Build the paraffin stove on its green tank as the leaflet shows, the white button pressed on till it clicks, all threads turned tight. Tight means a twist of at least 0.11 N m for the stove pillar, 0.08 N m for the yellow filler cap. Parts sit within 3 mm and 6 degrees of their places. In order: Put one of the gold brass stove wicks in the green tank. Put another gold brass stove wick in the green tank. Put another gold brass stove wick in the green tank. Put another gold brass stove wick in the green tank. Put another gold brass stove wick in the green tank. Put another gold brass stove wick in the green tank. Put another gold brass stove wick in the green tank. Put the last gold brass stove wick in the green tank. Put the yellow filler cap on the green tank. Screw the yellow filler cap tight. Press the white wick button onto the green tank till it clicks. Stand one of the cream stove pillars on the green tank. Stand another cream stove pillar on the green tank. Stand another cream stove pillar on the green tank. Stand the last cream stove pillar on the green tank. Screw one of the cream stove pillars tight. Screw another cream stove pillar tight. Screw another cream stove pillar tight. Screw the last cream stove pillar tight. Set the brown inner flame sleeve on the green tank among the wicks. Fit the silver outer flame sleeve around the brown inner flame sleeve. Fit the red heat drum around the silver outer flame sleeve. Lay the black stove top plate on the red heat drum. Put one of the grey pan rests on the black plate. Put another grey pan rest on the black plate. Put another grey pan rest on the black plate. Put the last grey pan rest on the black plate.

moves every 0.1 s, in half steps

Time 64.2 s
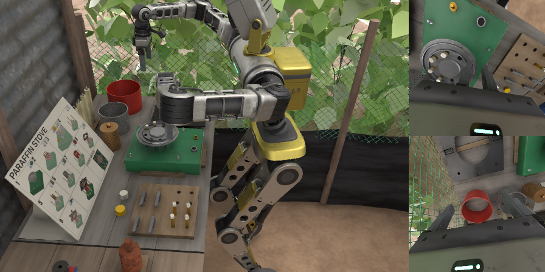C537 R436680616500600500493500400110e496635657 L467704521500600501512501401023e479629453

L514514393e552502408
L514516393e558500416
L513516395
L513518395
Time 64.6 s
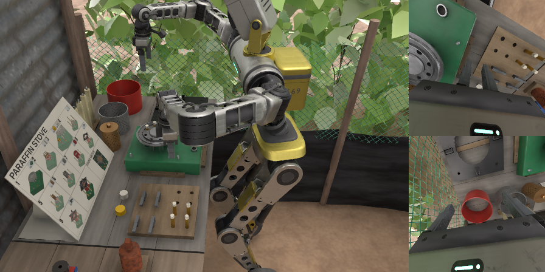C537 R436680617500600500493500400110e496635657 L470708495500600501512501401023e492630433

L513520395
L514522396
L514524396
L513524398497500501500e583514452
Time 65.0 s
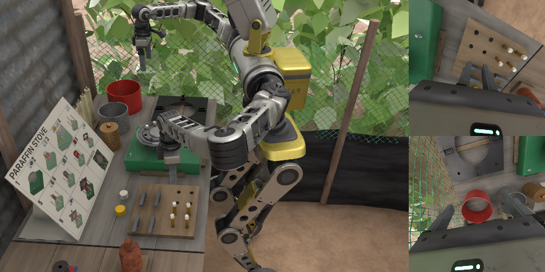C537 R436680616500600500493500400110e496635657 L473713472500600501511501401023e510635418

L511526406e574510463
L509528421
L505528447
L503524472
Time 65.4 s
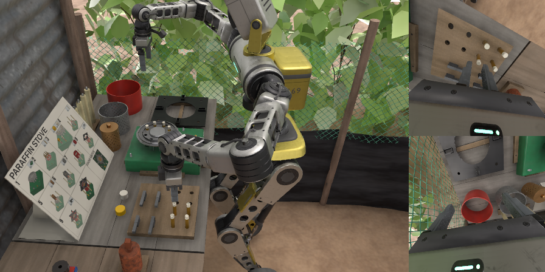C537 R436680616500600500493500400110e496635657 L474718458500600500511500401023e523638412

L500512488
hold
L500500500
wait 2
L499516502
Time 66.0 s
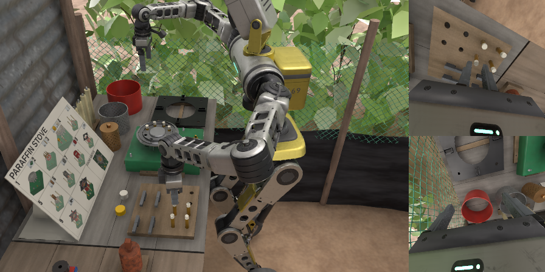C537 R436680617500600500493500400110e496635657 L474719457500600500511500401023e524639411

L497530501
L497532501
L499524502
L500514500
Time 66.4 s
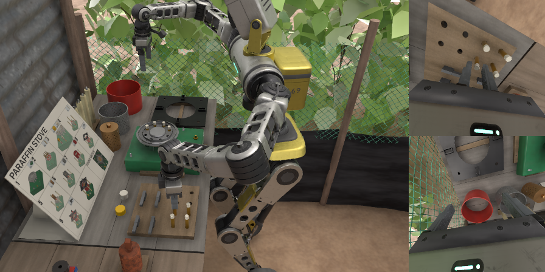C537 R436680616500600500493500400110e496635657 L474725457500600500511500401023e521640412

hold
L500500500
L500500500501500498484
hold
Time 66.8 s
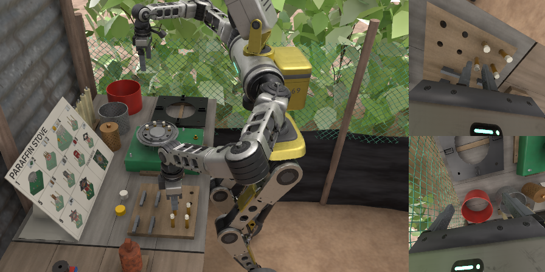C537 R436680617500600500493500400110e496635657 L474726457500600500511500401012e521640412

L500500500500500500500
hold
hold
hold
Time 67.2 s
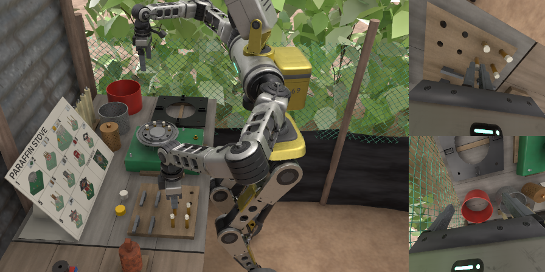C537 R436680616500600500493500400110e496635657 L474726457500600500511500401010e521640412

L500478500
L499454502
L497436505
L493428515
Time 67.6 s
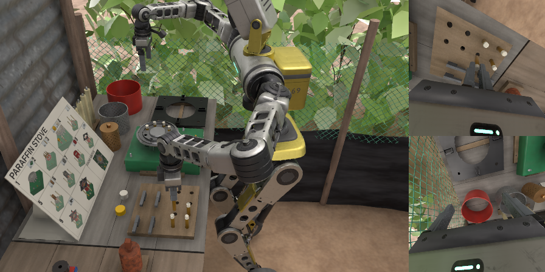C537 R436680616500600500493500400110e496635657 L473716458500600500512500401010e523638411

L486426534
L478430555e454464521
L470440571e436458531
L464452581e425462541
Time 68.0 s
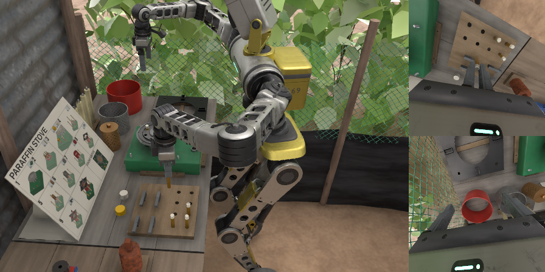C537 R436680616500600500493500400110e496635657 L469703468500600500511500401010e515631415

L463464587e423466549
L463472590
L462478592
L461482594
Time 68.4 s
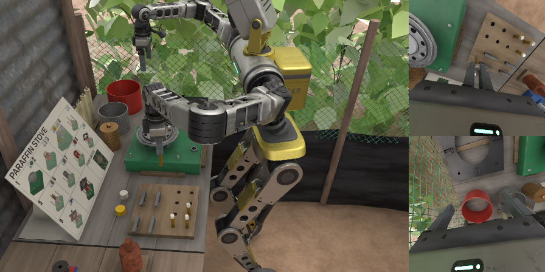C537 R436680616500600500493500400110e496635657 L460695490501600500512500401010e498625428

L460486593
L460488593
L461490594e445492581
L461492594e452490586
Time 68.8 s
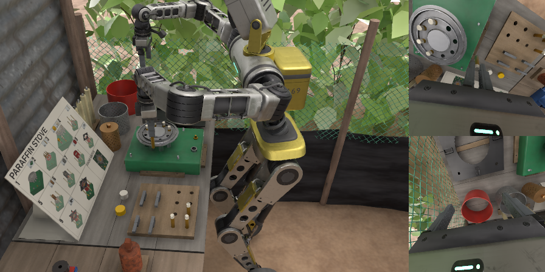C537 R436680616500600500493500400110e496635657 L453693508501600500512500401010e485623446

L460492593501500503500
L462496592
L467500581
L472506565
